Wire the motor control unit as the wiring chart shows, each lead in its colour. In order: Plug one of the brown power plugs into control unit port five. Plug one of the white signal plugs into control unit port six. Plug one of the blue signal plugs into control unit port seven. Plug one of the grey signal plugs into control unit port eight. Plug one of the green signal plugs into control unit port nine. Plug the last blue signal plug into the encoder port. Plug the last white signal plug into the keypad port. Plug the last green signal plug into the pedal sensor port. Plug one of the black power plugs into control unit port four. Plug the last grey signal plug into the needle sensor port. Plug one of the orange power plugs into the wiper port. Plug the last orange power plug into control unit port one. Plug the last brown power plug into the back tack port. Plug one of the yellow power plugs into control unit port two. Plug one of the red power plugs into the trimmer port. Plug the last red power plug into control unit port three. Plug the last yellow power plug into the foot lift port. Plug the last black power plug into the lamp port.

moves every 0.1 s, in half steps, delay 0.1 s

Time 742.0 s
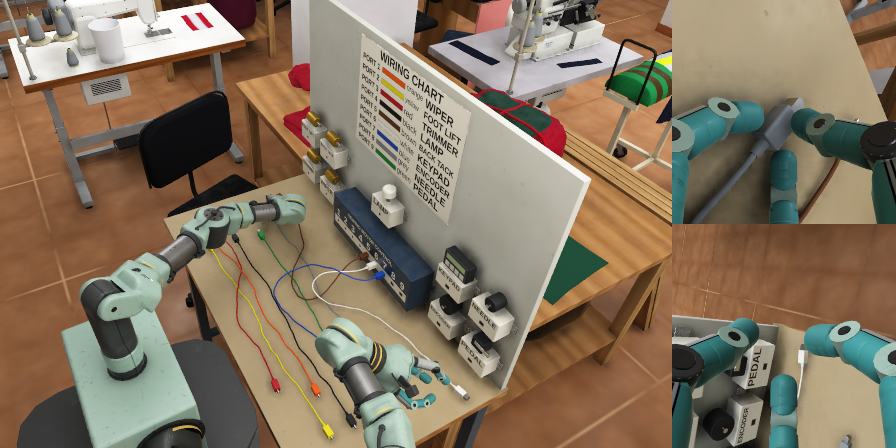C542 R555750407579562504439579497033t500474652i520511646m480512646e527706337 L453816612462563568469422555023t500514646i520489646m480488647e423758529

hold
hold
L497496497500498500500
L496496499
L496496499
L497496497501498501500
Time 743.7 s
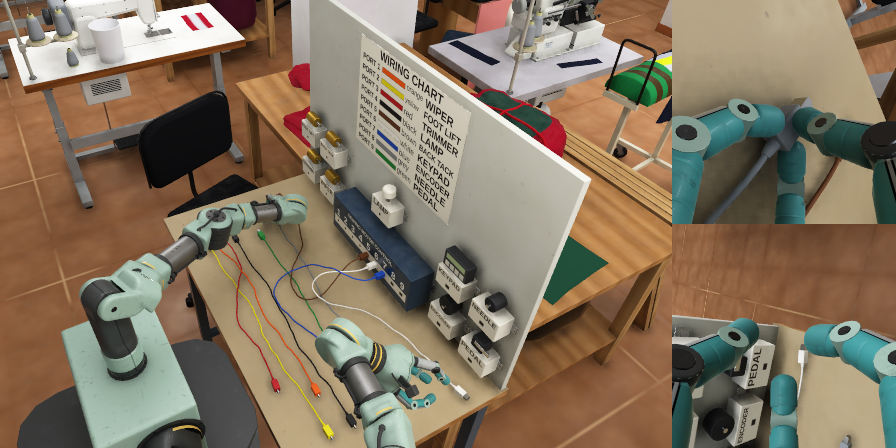C542 R555750407579562504439579497033t500474652i520511646m480512646e527706337 L453816612461562567469422554011t500514647i513499643m487498643e425759528

Lt500497501
Lt500497500
hold
hold
L501472487
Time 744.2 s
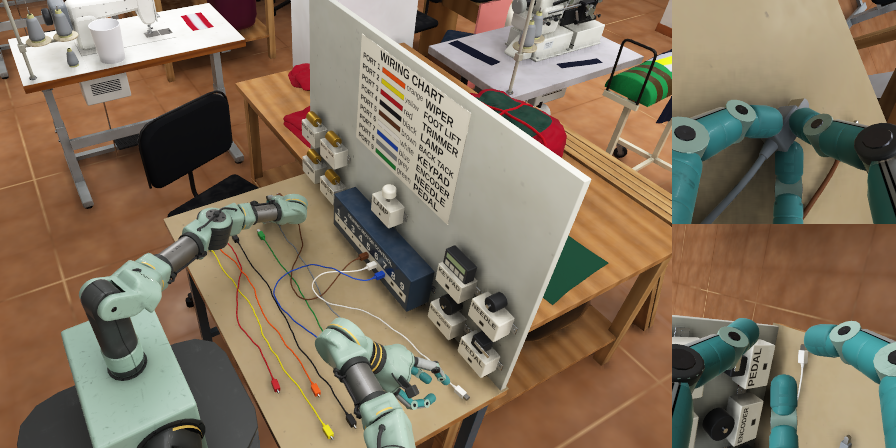C542 R555750407579562504439579497033t500474652i520511646m480512646e527706337 L453816612461562567469422554010t500513647i513497643m487496643e425759528

L509448478500502500500
L524418462502510507500
L538404448503518517500
L551400436505526527500
L558404434507530531500
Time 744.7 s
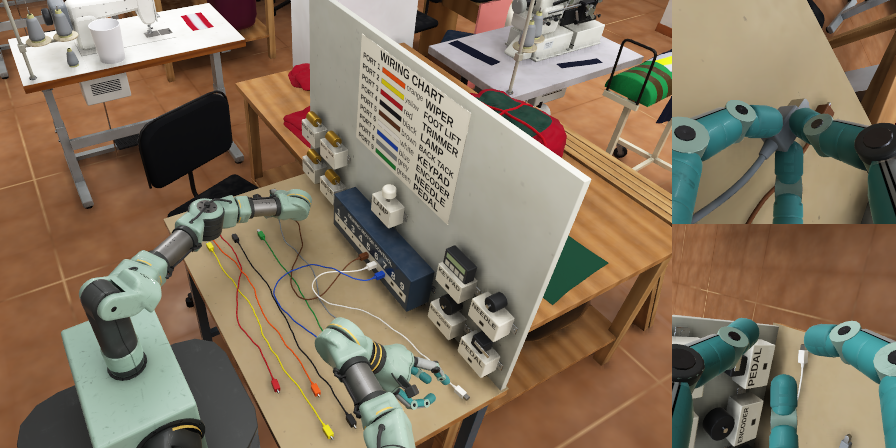C542 R555750407579562504439579497033t500474652i520511646m480512646e527706337 L458803606462560571476420555010t500513647i513497643m487496643e420753531

L560410435508532535500e522464496
L560416435508532535500
L561422431508532535500
L562430427508532532500
L565440421510532534500
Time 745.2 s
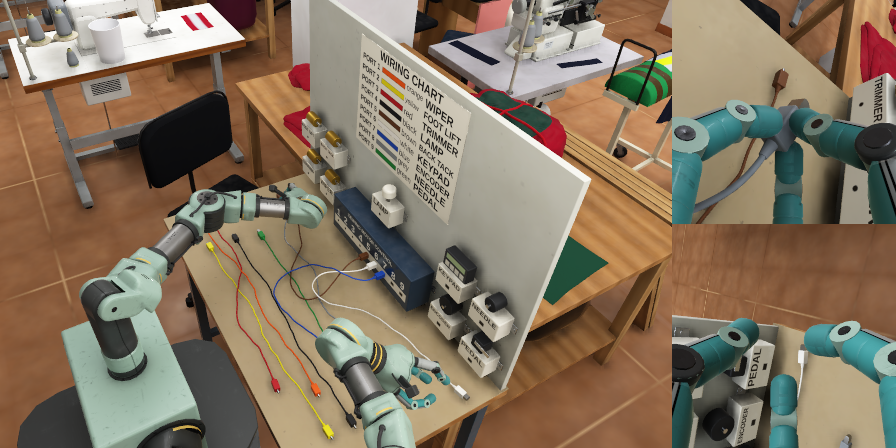C542 R555750407579562504439579497033t500474652i520511646m480512646e527706337 L471785593467547582509415552010t500513647i513497643m487496643e422746531

L566448417510532534500
L572452411511532535500
L574458408513532533500
L575464404513532533500
L575468401514530532500e561490466
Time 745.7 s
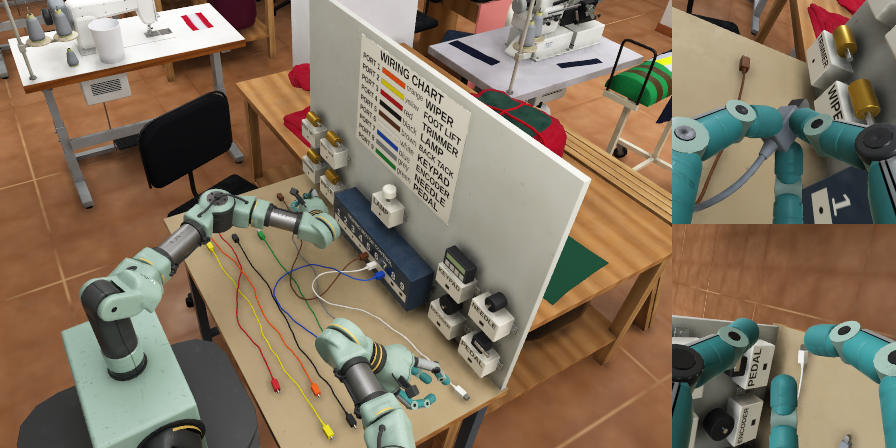C542 R555750407579562504439579497033t500474652i520511646m480512646e527706337 L488774574479532593544419538010t500513647i513497643m487496643e431743527

L577472397514530532500e568484462
Re503506503 L578476392514530532500e575468452
L579480391514530532500e581454442
L579482388514530532500e582452434
L578486389514530532500e578458430
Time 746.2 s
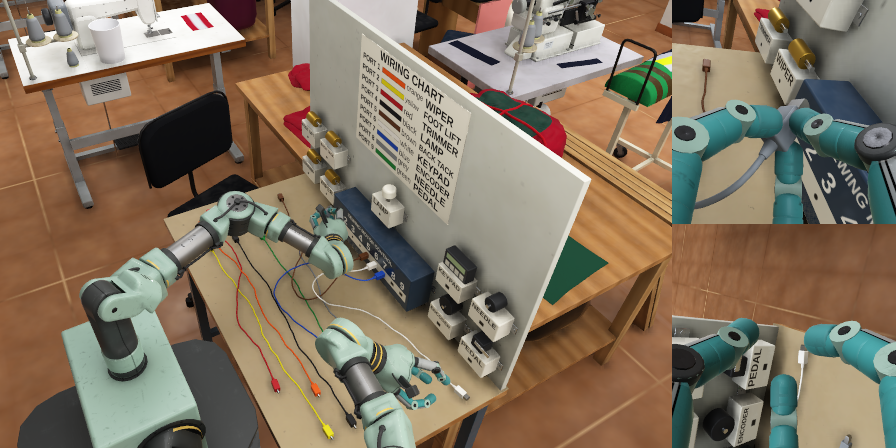C542 R556750407579562504439579497033t500474652i520511646m480512646e527706337 L504770555493520598566428520010t500513647i513497643m487496643e442738520

L575492392514530532500
L572498395515530533500
L570502398515530533500
L566510403515532533500
L560516408515530533500
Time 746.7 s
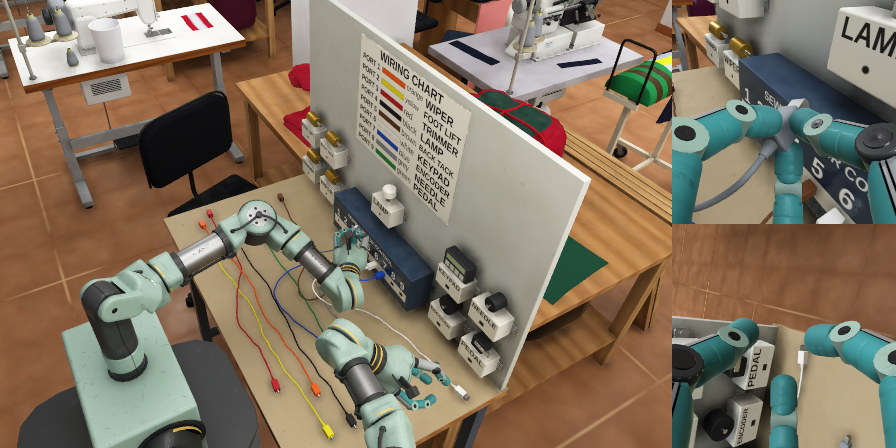C542 R556750407579562504438579497033t500474652i520511646m480512646e527706337 L522769531513509599585447494010t500513647i513497643m487496643e459734504

L552526417515530533500
L544538423515528533500
L531554436517528535500
L521572448517528535500e516554477
L511592464518526536500e509562481
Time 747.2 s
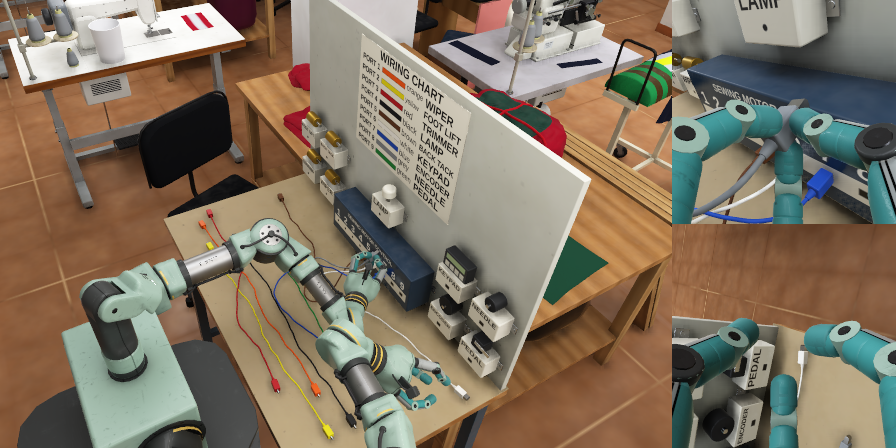C542 R556750407579562504438579497033t500474652i520511646m480512646e527706337 L533778516532503595591472470010t500513647i513497643m487496643e465741497

L505606474520526535500
L505606486518522530500
L510598495514518526500e501568484
L519574504e498566487
L523550510503506508500e495558490
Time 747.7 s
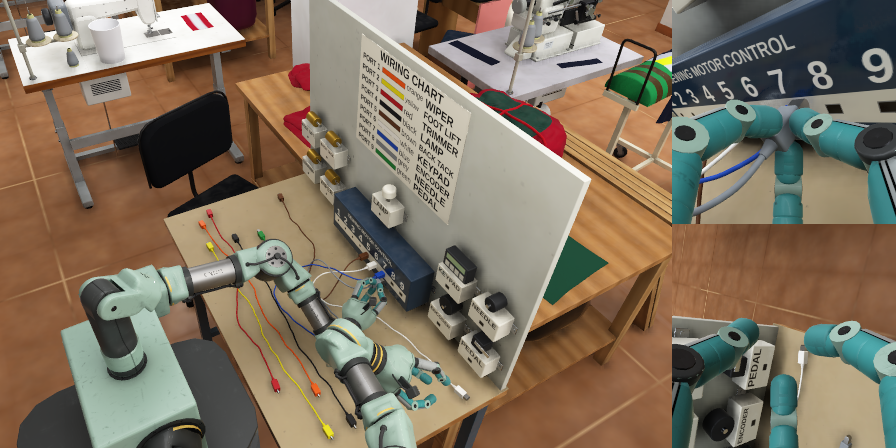C542 R556750407579562504439579497033t500474652i520511646m480512646e527705338 L535798513544500590590495456010t500513647i513497643m487496643e466752494

L517524511
hold
L500500503
hold
hold
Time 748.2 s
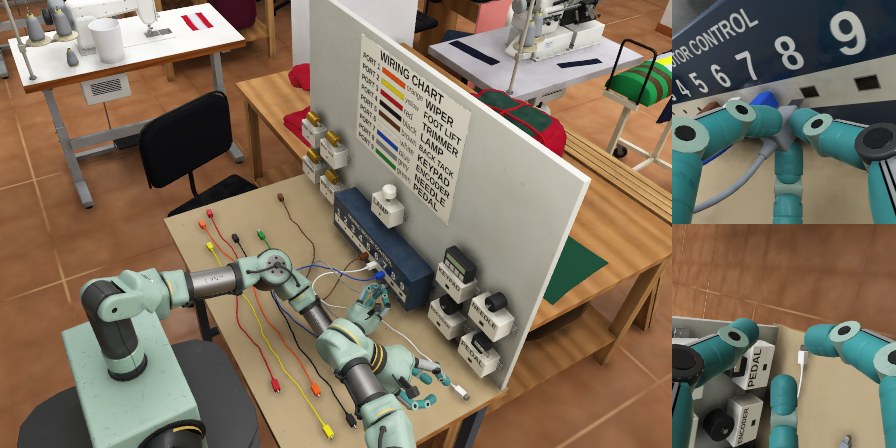C542 R556750407579562504438579497033t500474652i520511646m480512646e527706337 L539803514546501589589497454010t500513647i513497643m487496643e465759493

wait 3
L494498503
hold
L494500503
L496498502
L496498502
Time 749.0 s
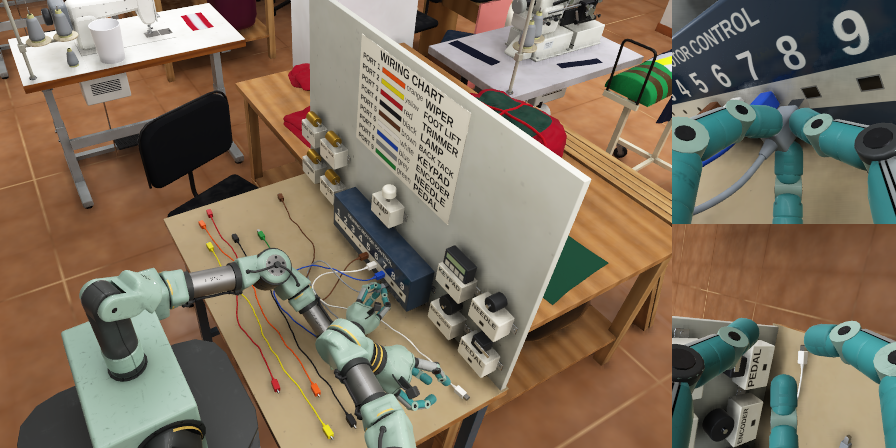C542 R556750407579562504438579497033t500474652i520511646m480512646e527706337 L539803515546501589589497454010t500513647i513497643m487496643e465759493

hold
hold
L504496501499498499500
L511496502e507512487
L514496502499496499500e504516487
L510498504e500518492
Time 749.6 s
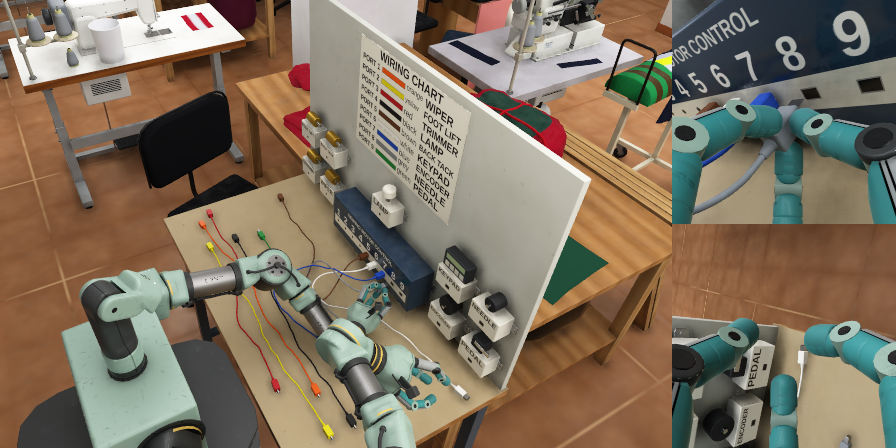C542 R556750407579562504438579497033t500474652i520511646m480512646e527706337 L539803515545501589589496455010t500513647i513497643m487496643e465759492

L506498503
L503498506
L502498504
L503496506
L504496504
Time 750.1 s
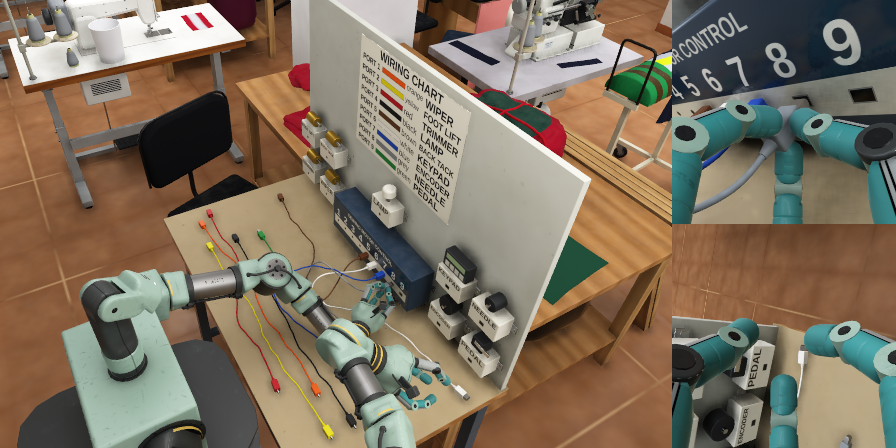C542 R556750407579562504438579497033t500474652i520511646m480512646e527706337 L542803516544501590590496456010t500513647i513497643m487496643e465762491

L507496504
L506496505
L506496505
hold
hold
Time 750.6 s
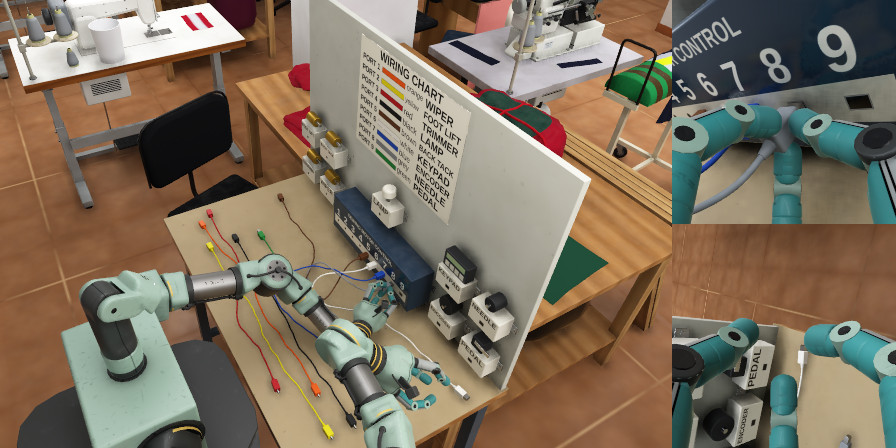C542 R555750407579562504439579497033t500474652i520511646m480512646e527706337 L543803516544501590590496456010t500512647i513497643m487495643e466762490

hold
L499496504
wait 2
L503496506501504499500
L506496508
L510496512503504497500
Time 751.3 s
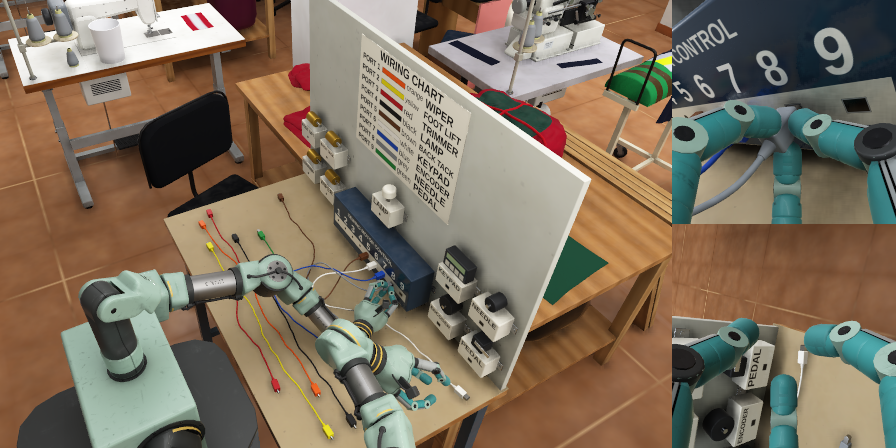C542 R556750407579562504439579497033t500474652i520511646m480512646e527706337 L544803517545501589589496455010t500512647i513496643m487495643e466762490

L512494517t500503500e501506496
L513494518t500505499e497510497
L515494519t500507499m523506486e496510499
Lt500502500
Lt500500501
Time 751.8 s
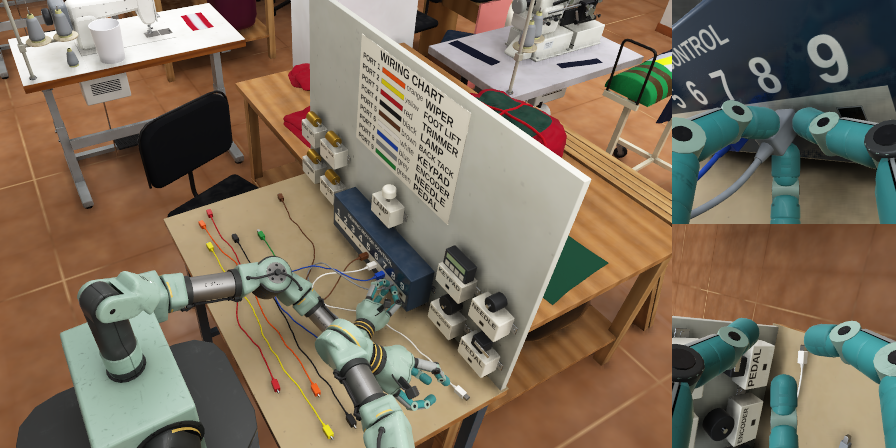C542 R555750407579561504439579497033t500474652i520511646m480512646e527706338 L545803518546500589589496454013t500515645i513496642m487494642e466764490

Lt500498503
hold
L503494511
L500494508
L496496504
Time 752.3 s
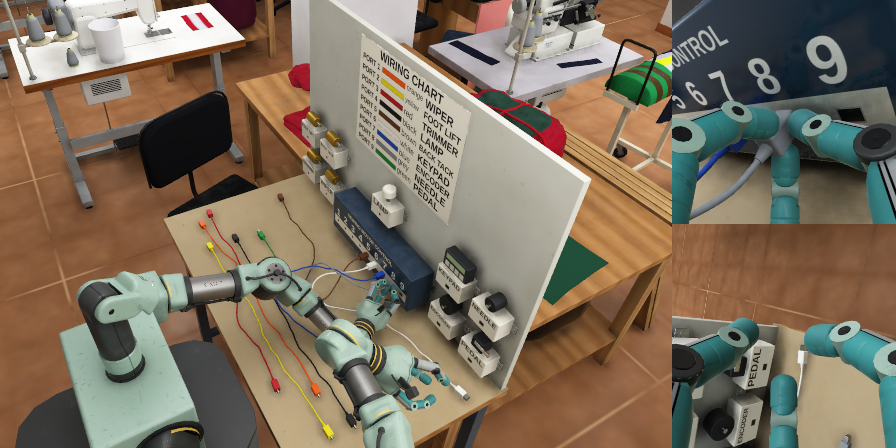C542 R555750407579562504439579497033t500474652i520511646m480512646e527706338 L546803518546500589589496454010t500512647i513495643m487494642e466764490

L493496502
hold
L496496502
hold
hold
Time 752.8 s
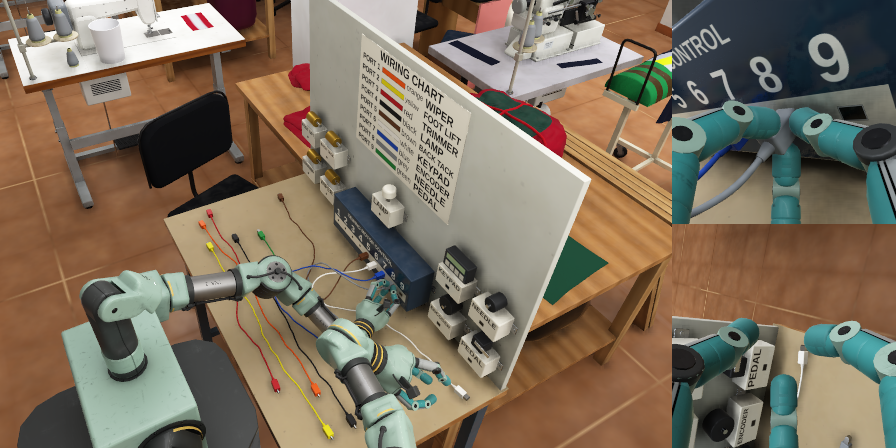C542 R556750407579562504438579497033t500474652i520511646m480512646e527706338 L545803518546500589589496454011t500513648i513496643m487494642e465764491

hold
Lt500501498i494499496m506500496
Lt500502497i510494498m490494498
Lt500502496
Lt500501499i510494497m490494497
Lt500500501i509494501m493495501
Lt500499502i502497504m499498504
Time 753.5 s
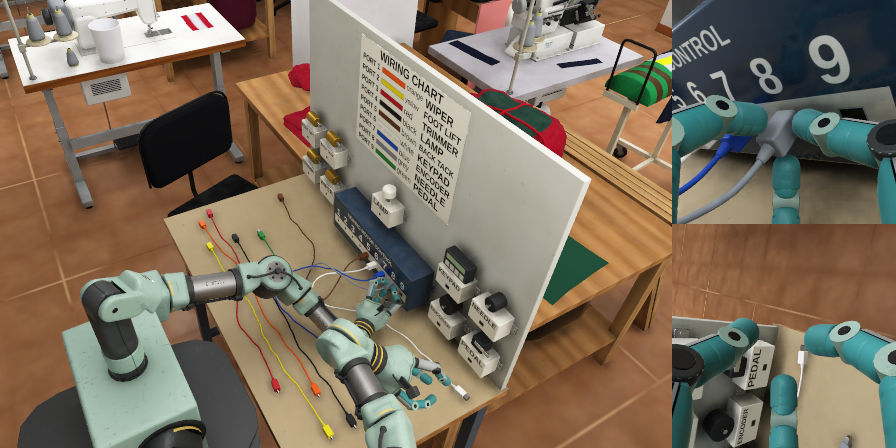C542 R556750407579562504438579497033t500474652i520511646m480512646e527706337 L545803518546500589589496454026t500515645i522490640m478489640e465764491

Li496500504m505501504
Li494501504m506502504
Li496501503m503501503
hold
hold
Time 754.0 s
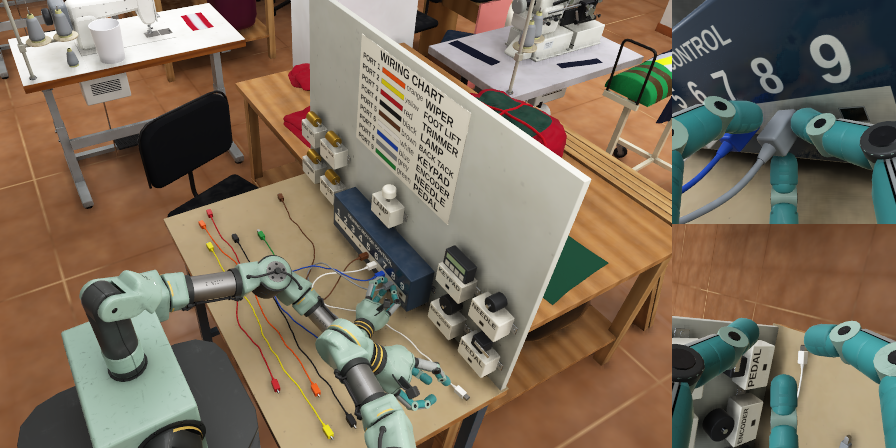C542 R556750407579562504438579497033t500474652i520511646m480512646e527706337 L545803518546500589589496454024t500514646i520489645m480489645e465764491

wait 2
L491496475m501500500
L485488454497500500500
L484460444489496498500
L486424460481490496500
L487390493471482493500
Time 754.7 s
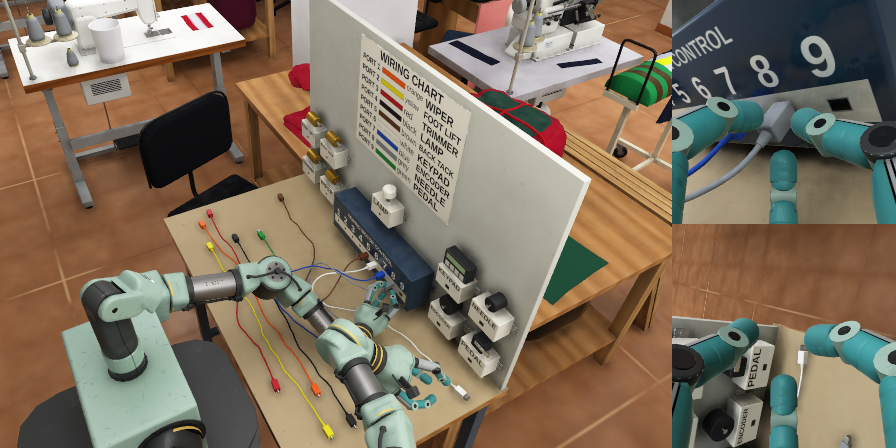C542 R556750407579562504438579497033t500474652i520511646m480512646e527706337 L544802512546501589589495454024t500514646i520489646m480488646e465764491

L487376523466478493500
L485370549461476492500e489410541
L480374557459476492500
L467384562461474489500
L453398566465472484500
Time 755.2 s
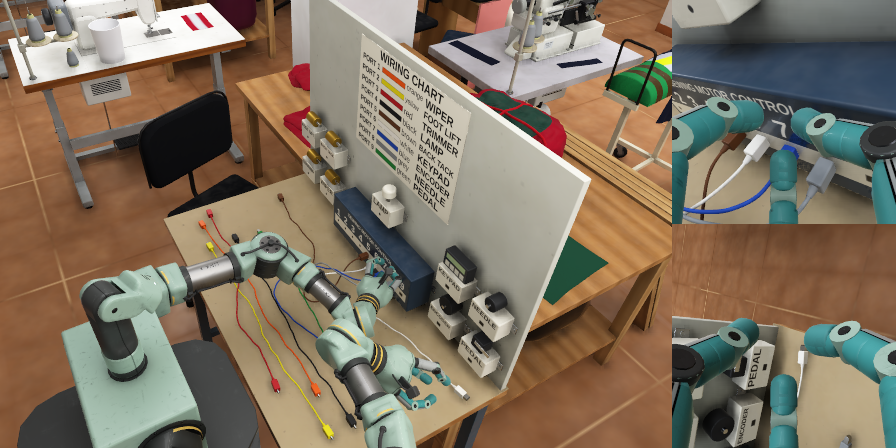C542 R556750407579562504438579497033t500474652i520511646m480512646e527706337 L541779516533521592594481471024t500514646i520489646m480488646e463749498

L435418570471470481500
L421436571474466478500
L409454571478464477500e452464551
L402466570482462475500e448448550
L395476569485462475500e438420549
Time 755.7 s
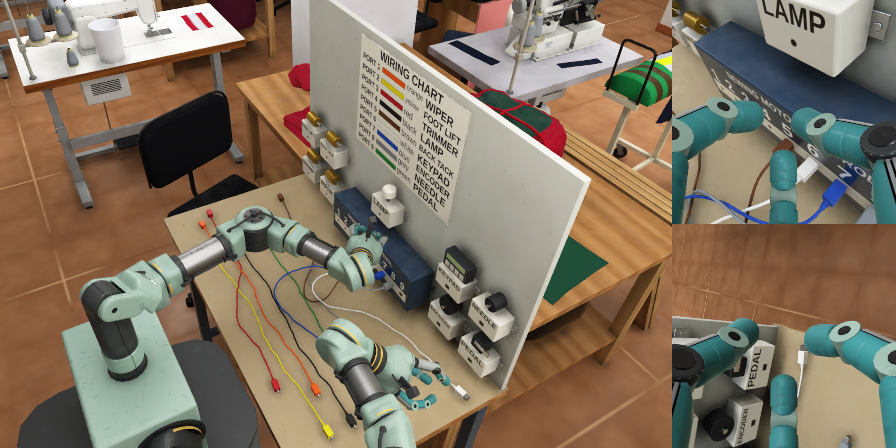C542 R556750407579562504438579497033t500474652i520511646m480512646e527706337 L526762532516540590593463500024t500514646i520489646m480488646e453736511

L389484567486462474500e435408544
L385494565489460474500e432424541
L382500565489460474500
L384506564491460475500
L385510563492460473500
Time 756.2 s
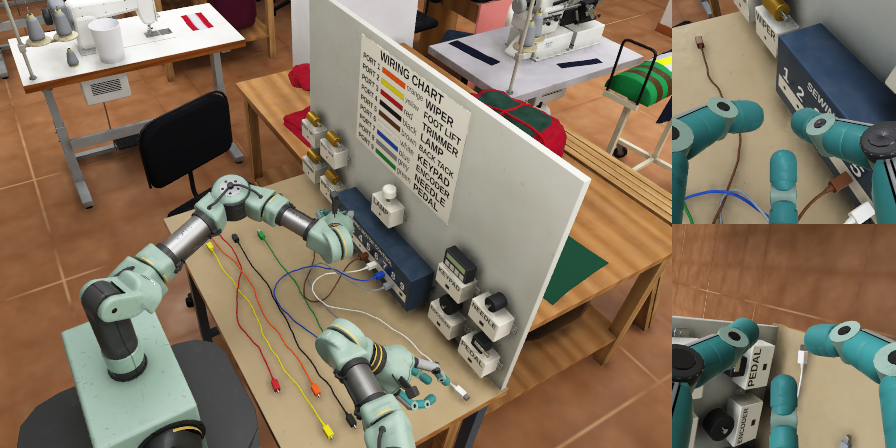C542 R555750407579562504439579497033t500474652i520511646m480512646e527706337 L503761546499546589580447528024t500514646i520489646m480488646e437721521

L389516561493460472500
L392518558495460473500
L399524554495460473500
L404528550495460473500
L413532547496460472500
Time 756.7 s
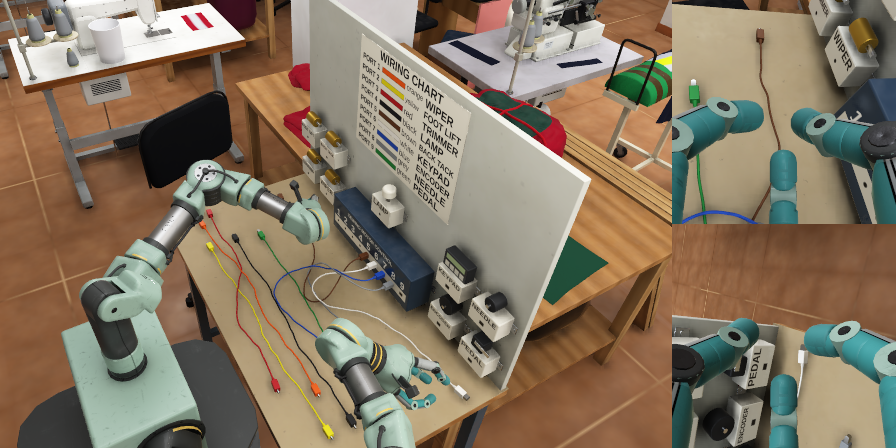C542 R555750407579562504439579497033t500474652i520511646m480512646e527706337 L482764557485551585560436549024t500514646i520489646m480488646e424719527

L418536544497462470500
L429542538500462470500
L436550534500462470500
L449556526503462470500
L458564521503462470500
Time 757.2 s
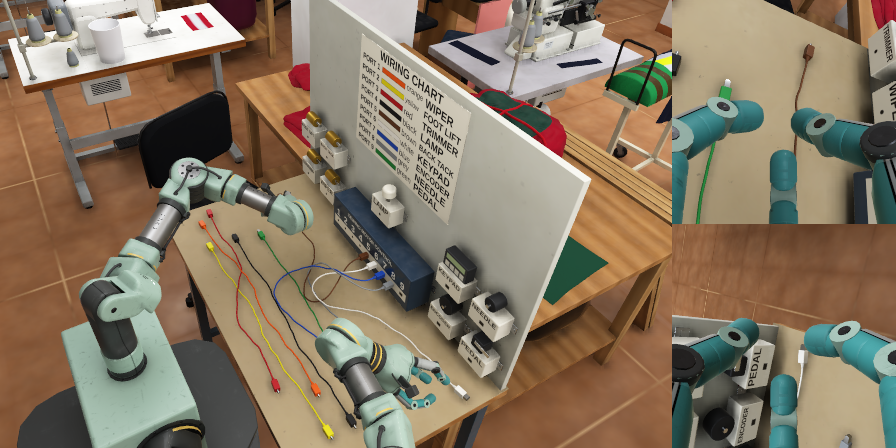C542 R555750407579562504439579497033t500474652i520511646m480512646e527706337 L465773566474557578529427562024t500514646i520489646m480488646e413722532

L471572514506464470500e500550508
L479578511507464471500e512556505
L485584508507464471500
L488588508509464470500
L488590508509466470500
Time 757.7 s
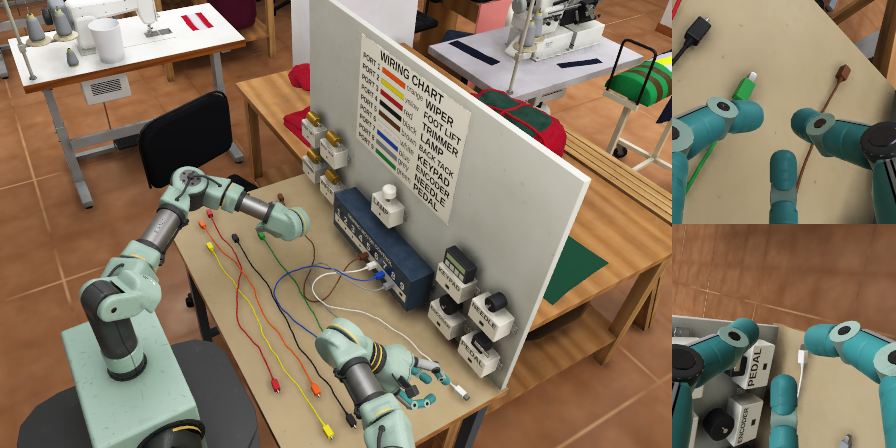C542 R555750407579562504439579497033t500474652i520511646m480512646e527706337 L459789570466560572496422563024t500514646i520489646m480488646e412731534

L488588510507468471500
L485578516505478480500
L485564519502488489500
L488538516
L493518507
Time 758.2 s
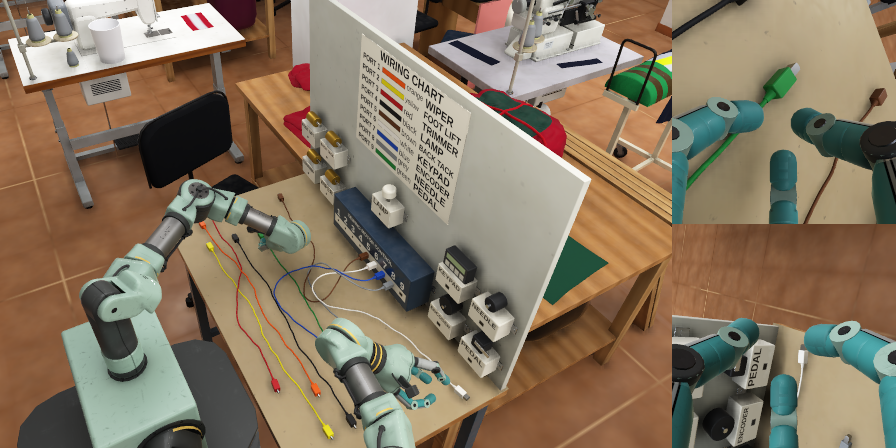C542 R555750407579562504439579497033t500474652i520511646m480512646e527706337 L456808573462563568470422555024t500514646i520489646m480488646e414742534

L497502500
hold
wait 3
L501494496
hold
hold
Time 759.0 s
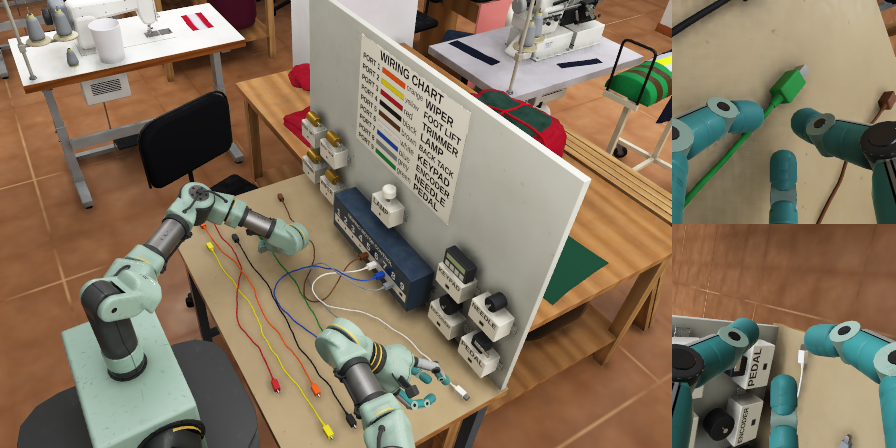C542 R555750407579562504439579497033t500474652i520511646m480512646e527706337 L456810574463563568470422556024t500514646i520489646m480488646e413742534

hold
hold
L492504509500496500500
L484510520500494500500
L476518535500492500500
L472520542
